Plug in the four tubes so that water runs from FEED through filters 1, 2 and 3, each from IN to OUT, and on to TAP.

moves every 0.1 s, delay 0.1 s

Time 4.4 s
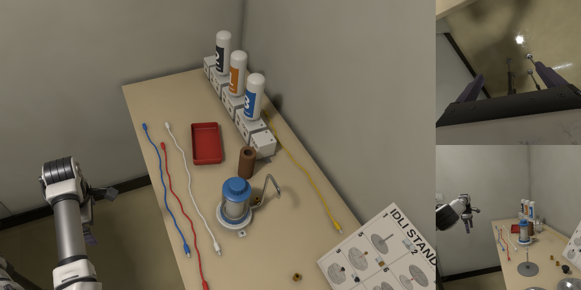C550 R420700349500600500529500404110e446653264

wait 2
R499500501501501501500
R497500503501503502500
R495501505502505503500
R493501506502507503500
R491501507503510505500e499498499
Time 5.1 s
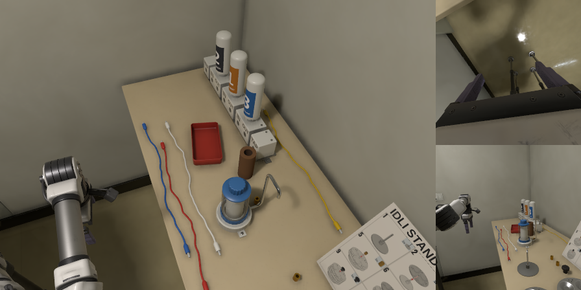C550 R419701351497600503524503403110e446654264

R489501510504512507500e498497499
R487501512504514508500
R485501513504516509500
R483499515505519511500
R482498517505521513500e499500498
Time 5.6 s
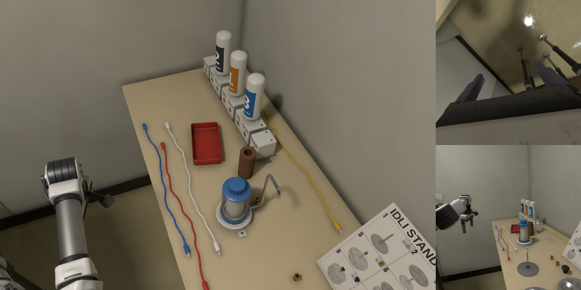C550 R412701356486598511499511401110e446653264

R481497518504523515500e498497499
R480495520503524516500e500498499
R479493521503526518500e500501499
R479491523502528521500e500501499
R480488524501530523500
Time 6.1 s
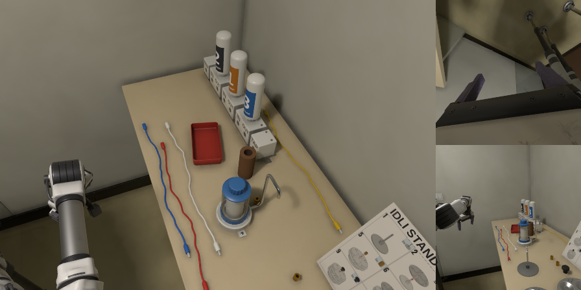C550 R402698366467590527454510411110e446652264

R482486526499532525500
R483483526498533527500
R485481527497533530500
R488479528496533532500e500502499
R492477529495534535500e500502499
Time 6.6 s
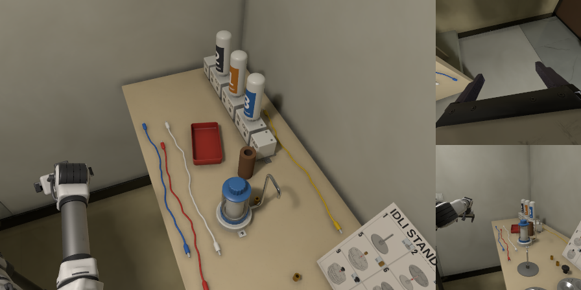C550 R393690379449571549417475450110e445651264

R496475529494534537500e499501499
R501474529492534539500e500500499
R506473528492533542500e499500499
R512472528492532544500e499499499
R518474526492532546500e498499500
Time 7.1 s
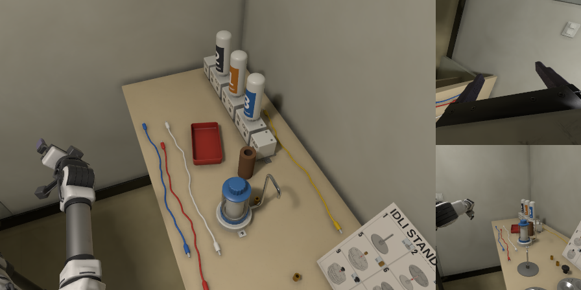C550 R393677394446542573442419504110e445650264

R523474525492531548500
R529470526493531553500
R535464530496530556500
R539465530499528555500
R542472527499526552500
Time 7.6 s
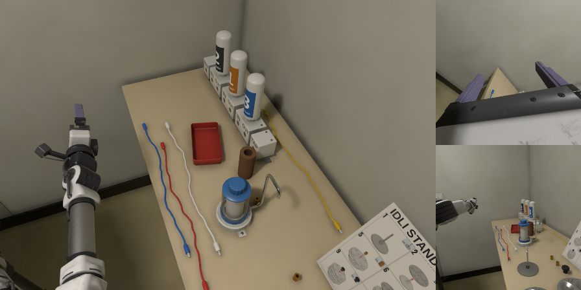C550 R407661409468511594537410523110e445648265

R546483523498526549500
R548494519496526548500
R547507514494526546500e508499516
R545516509493526543500e507498516
R540520504491526537500e507498517
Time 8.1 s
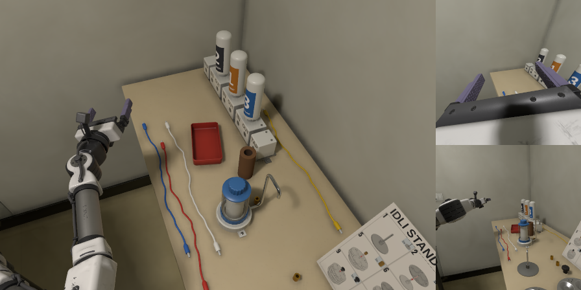C550 R430657419508507599596473494110e449649273

R533518500490525529500e505493518
R526516496488522521500e504492517
R518515493486520516500e503488517
R512515489485517514500e501488517
R505516486484515514500e501489516
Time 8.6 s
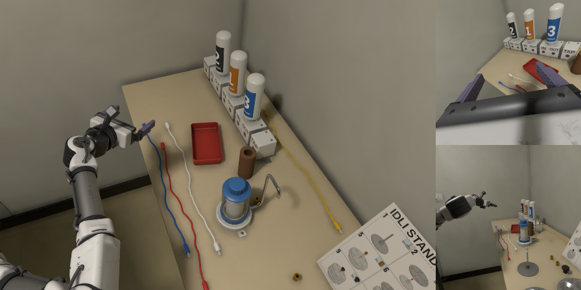C550 R445666418537536586590510457110e452646282

R500516483483514513500e501490515
R497516481483513512500e501490515
R499515476483513512500e500493511
R507514469484516513500e500496505
R515513463485519513500e499499500
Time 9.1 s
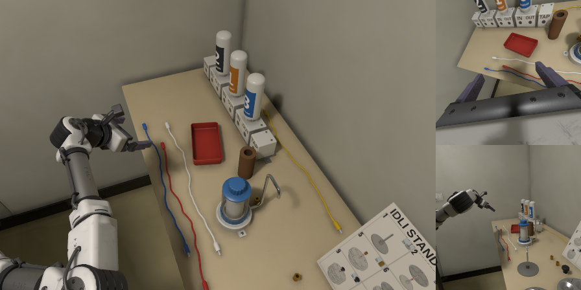C550 R445674408543567560573513433110e452641289

R519511462487521511500e499500497
R517509463489520510500e499502496
R513507466490518509500e500502496
R510505469490515508500e500501497
R507504473491513507500e500501497
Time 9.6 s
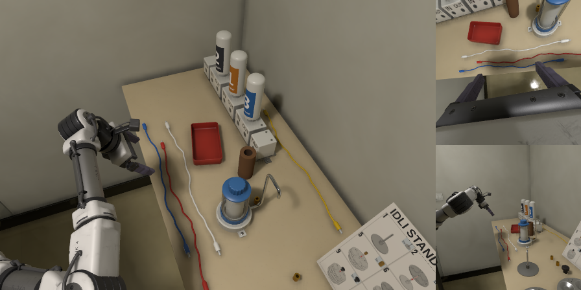C550 R453679389544585530545508411110e452642287

R505502477493510505500e499501497
R503501481494508504500e499500497
R502501485495506503500e500501498
R501500490497505502500
R501500495498503501500
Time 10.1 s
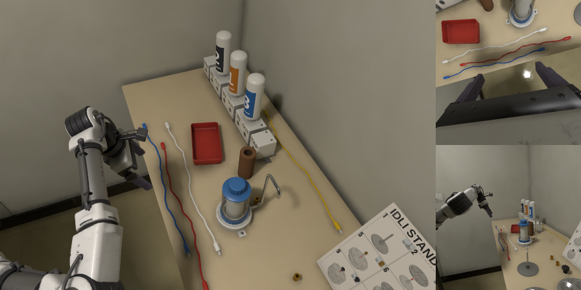C550 R455680379540591513531501405110e452642286

hold
hold
hold
hold
B501502500
B502506501
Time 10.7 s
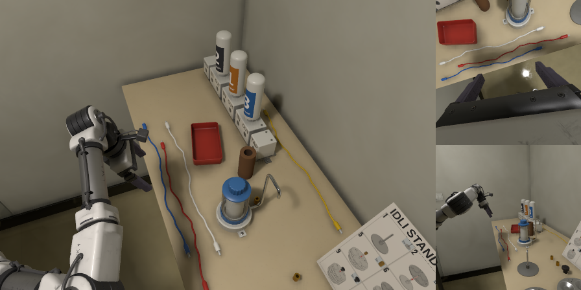C550 R455680378539591511529500404110e452642286

B504511502
B505516502
B507521502
B508524503
B509528504
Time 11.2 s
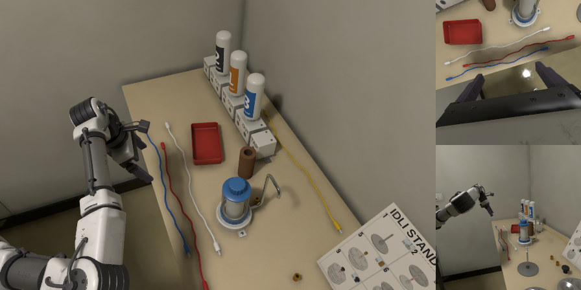C550 R455680387539591512530500404110e452642293

B510531504
B512535504
B513538505
B513540506
B514542506
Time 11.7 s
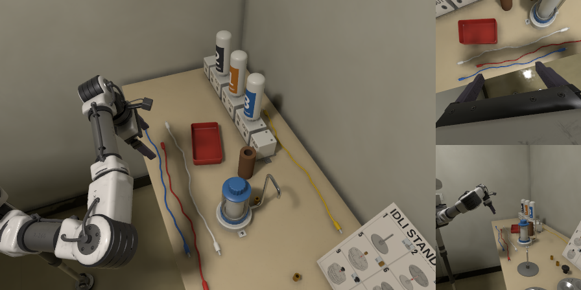C550 R454680407539591512531500405110e452642312

B514544506
B515546505
B515546506
B516547506
B515547506
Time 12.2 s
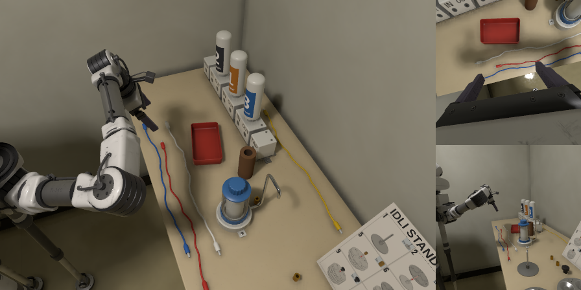C550 R452680435539591513533500406110e452642339

B515547506
B515545506
B515544506
B514542505
B513540505
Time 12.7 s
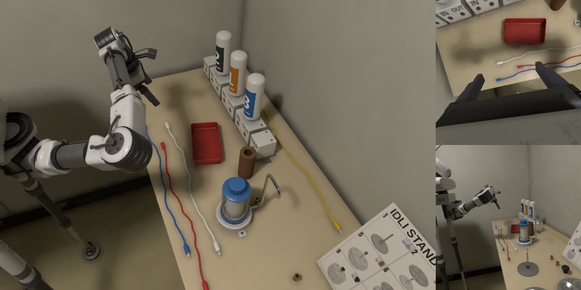C550 R449680462538591514535500406110e452642367

B512538505
B512535505
B511531504
B509527504
B508524503
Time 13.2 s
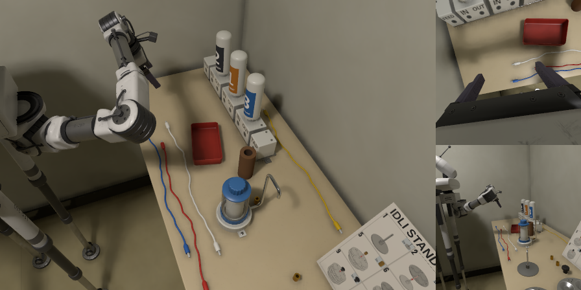C550 R447680483538591515537499407110e451642389

B507520503
B505516502
B503511502
B502507501
hold
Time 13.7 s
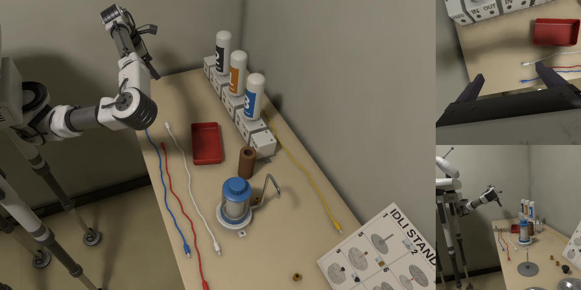C550 R445680493538591515537500407110e450642400

hold
hold
hold
hold
R501503499500497500460
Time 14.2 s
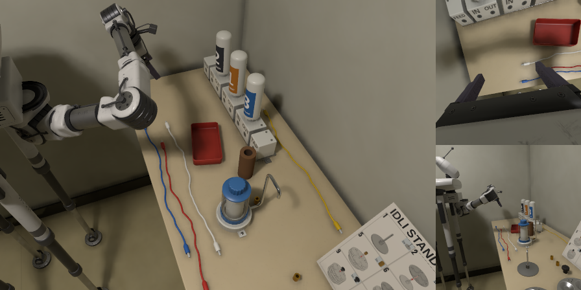C550 R445680494538591515537500407110e450642401

R501506497500493500460
R502512495500487501460
R503517493500481501500
R504522491500476501500
R505524490500472501460e499536471
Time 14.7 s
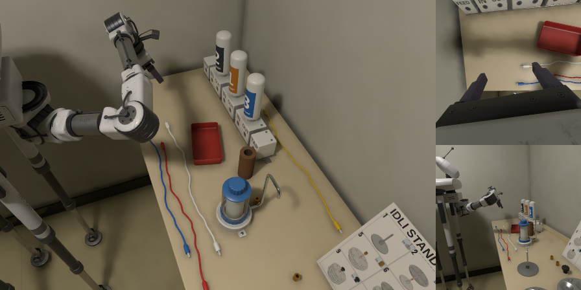C550 R446685492533591523556500417090e451649396

R505526490499471501460e497536471
R504526489499471501462
R504526489499470501500
R505526489500470501500
R505526490500470500500
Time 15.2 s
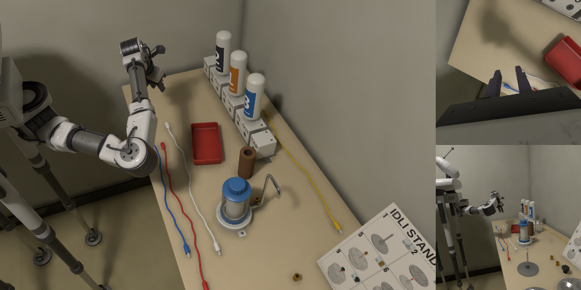C550 R449698486517592535590500456031e450668382

R505526489499471500500e491529484
R504526489499471500500e491524487
R504526489499470501500
R504526490499470501500
R505525489499471500500
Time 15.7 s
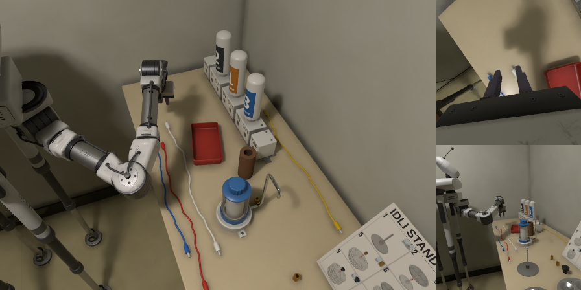C550 R451712481497592539600500507031e446684374

R505523490499473500500
R504520491500476500500
R503516494500482500500
R502510496500488499500e500501501
Re501497501
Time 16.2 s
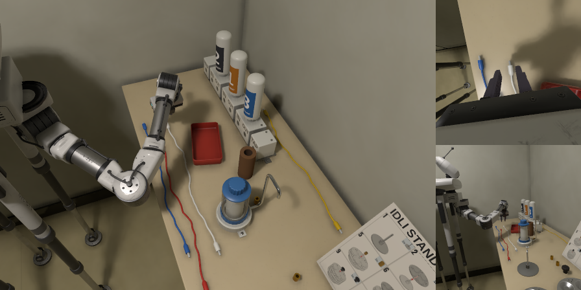C550 R453722477482592534589500546031e444694373

R500501499499498500500
hold
R500500500500500500500
R500501500
R500504500500502500500
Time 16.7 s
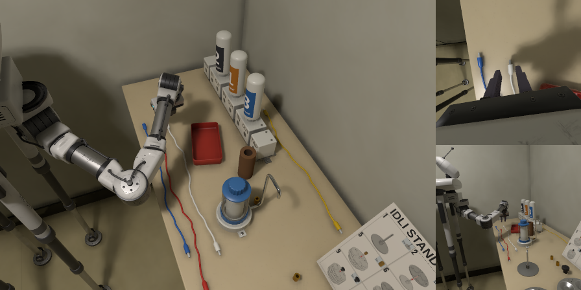C550 R453723476482593533587500549031e444693374

R500509499500504500500
R500517499500506500500
R501524499500508499500
R501527499500507500500
R500525499500505500500
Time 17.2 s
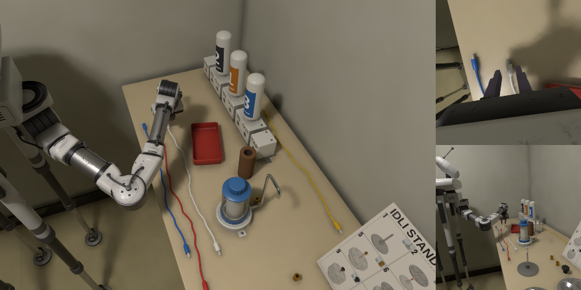C550 R454731476485593534592500540031e442697372

R500518500500503500500
R500511500e498503498
R500505500e500499500
R500502500e500499499
hold
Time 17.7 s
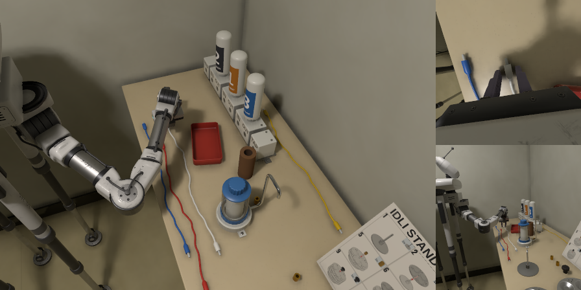C550 R454737476486593535593500537031e440701371

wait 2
R500501500
R501503500
R501505500
R500505500
R500500500
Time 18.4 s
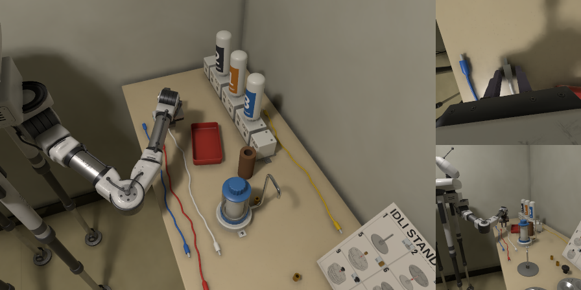C550 R454738476486593535593500537030e440702371

hold
R500500500
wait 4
R499500500
R499501501500499500470
hold
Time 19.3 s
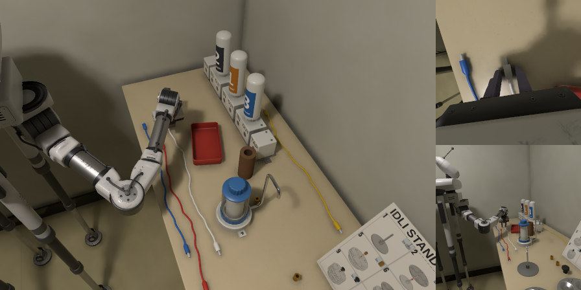C550 R454738476486593535593500537031e440702371

hold
hold
hold
hold
hold
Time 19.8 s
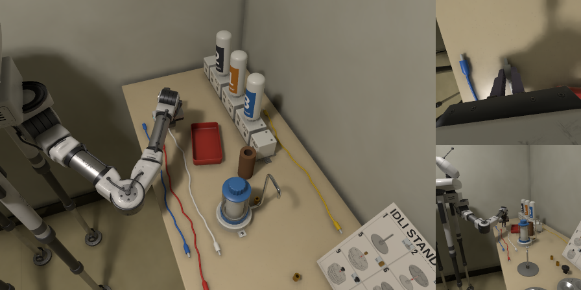C550 R454738476486593535593500538013e440702371

hold
R500497501
R501493502500501500500
R506485509500505500500
R511478517500510500500
R519473529500517500500
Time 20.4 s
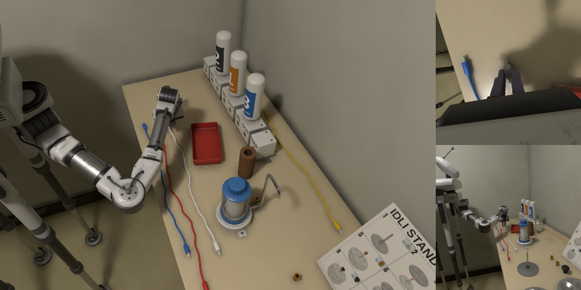C550 R455736477487593535594500535013e441701372

R525470538500523499500e524476533
R528469545499527499500e526471540
R528469549499528499500e525469547
R523470552499529499500
R516470552499529499500
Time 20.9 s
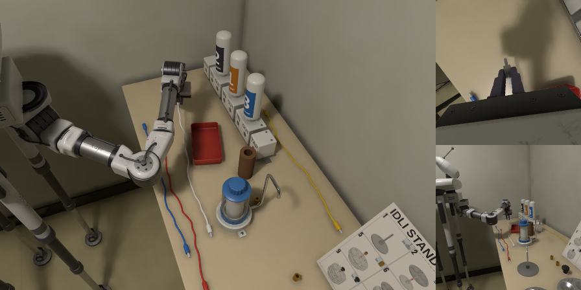C550 R466721497501593536600501497013e453688390

R509472548499528499500
R506478541499527499500e508473546
R511492524499528500500
R519507505500529500500
R528522484500529500500
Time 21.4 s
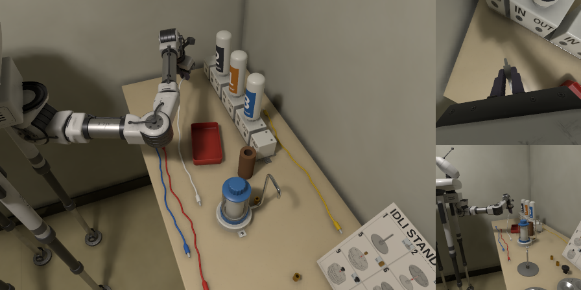C550 R472709519517594529586500450013e458675415

R534532470500529500500e498512483
R537535465500528500500e498513481
R536534468500526500500e498512485
R533530476500521500500
R530520486500515500500
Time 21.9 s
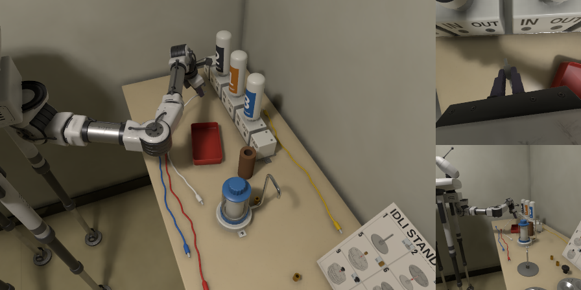C550 R489724506528594517551500414013e458681409

R523513495500508500500
R517506501
R510503503
R505501502
hold
